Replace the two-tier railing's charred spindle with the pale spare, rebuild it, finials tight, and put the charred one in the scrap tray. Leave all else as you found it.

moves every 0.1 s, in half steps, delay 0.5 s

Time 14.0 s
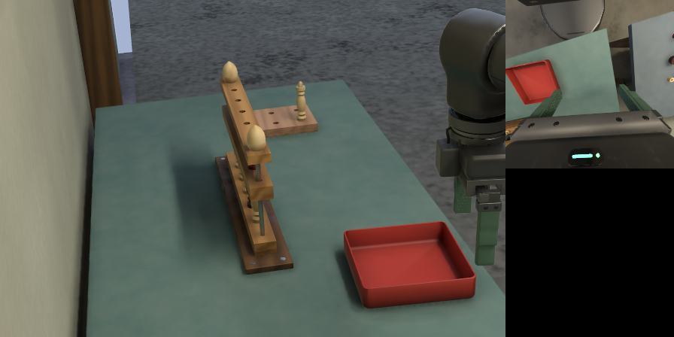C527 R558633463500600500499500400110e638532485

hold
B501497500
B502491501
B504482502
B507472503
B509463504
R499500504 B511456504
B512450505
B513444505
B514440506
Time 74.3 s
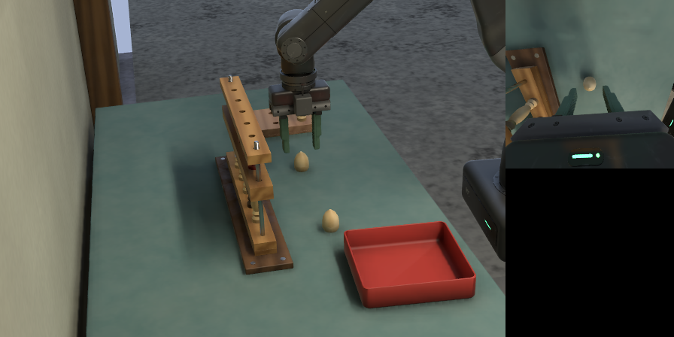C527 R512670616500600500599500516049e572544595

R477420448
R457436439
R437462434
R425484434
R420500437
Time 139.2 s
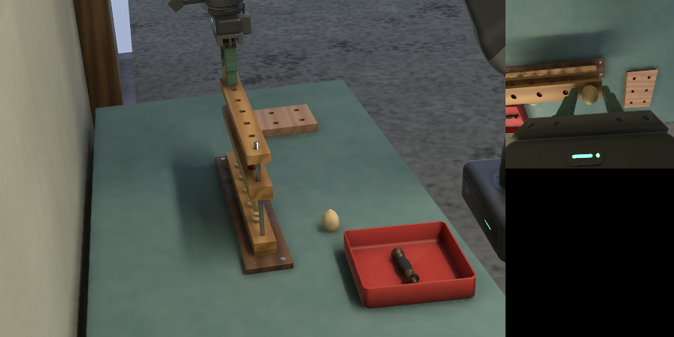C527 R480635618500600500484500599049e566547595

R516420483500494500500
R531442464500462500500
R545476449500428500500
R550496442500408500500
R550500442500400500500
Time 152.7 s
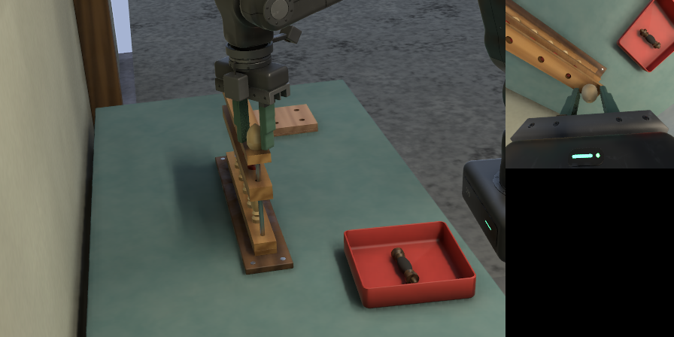C527 R493634541500600500582500443039e576545567

R502498502500384502500
R503498503500384502500
R504498501500382500500
R502498500500382500500
R502498502500392500478
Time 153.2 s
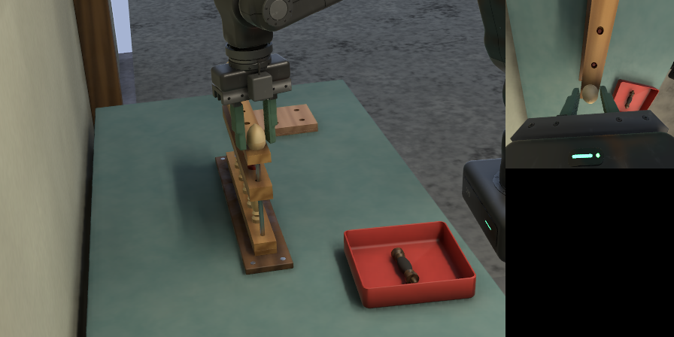C527 R493634541500600500587500549039e576545567

R502498502500434500500
R502498500500476500500
hold
hold
hold
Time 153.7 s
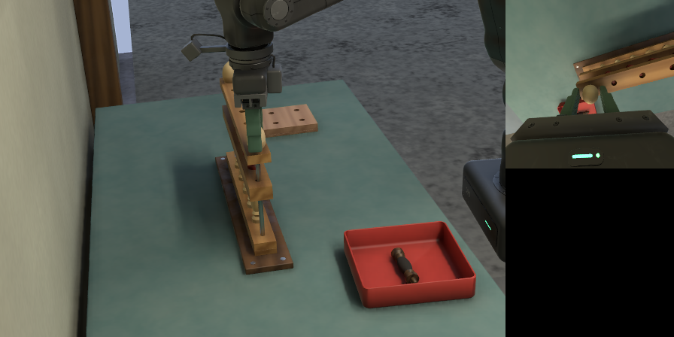C527 R493634541500600500494500600039e576545567

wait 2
R502500500500550500500
R502500500500600502500
R502500500500616502500
R502500500500618500500
R502500500500620500500
R502500498500620500500
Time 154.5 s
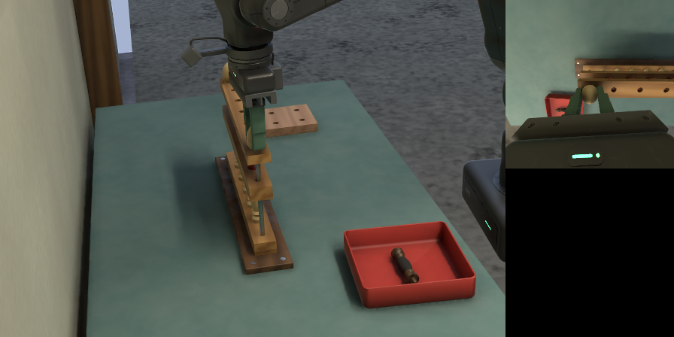C527 R493634541500600500475500597028e576545567

R502500498500618500500
R502500498500618502500
R502500498500618500500
R502500498500618500500
R500500498500618502500
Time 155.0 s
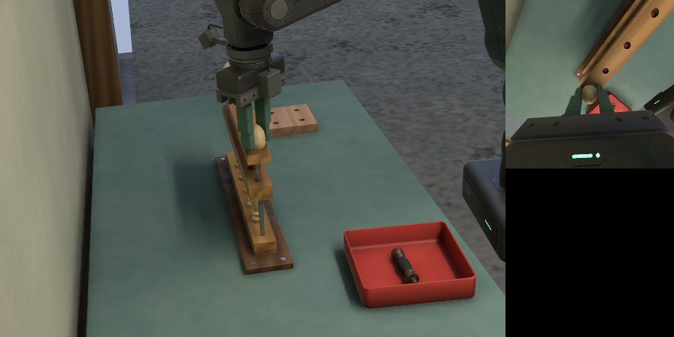C527 R493634541500600500571500571028e576545567

R500500498500620500500
R500500498500620500500
R500500500500618502500
R500500500500618502500
R500500500500618502500
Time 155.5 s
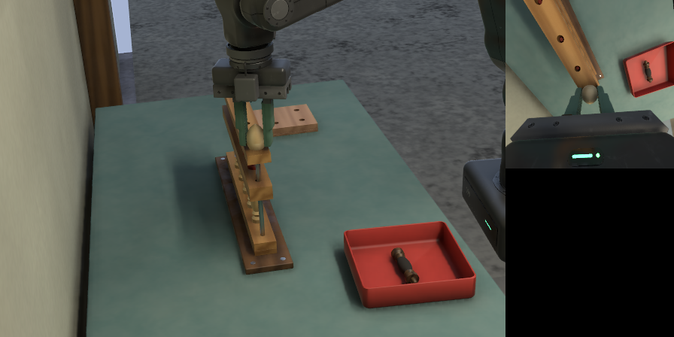C527 R493634541500600500595500467028e576545567

R500500500500618502500
R500500500500618500500
R500500500500618500500
R500500500502618500500
R500500500502618500500
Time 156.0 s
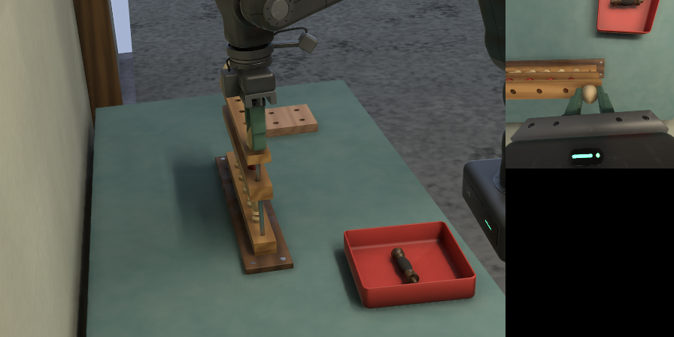C527 R493634541500600500511500401028e576545567

R500500500500618500500
R502500500500618500500
R502500500500618500500
R502500500500618500500
R502500500500608500511
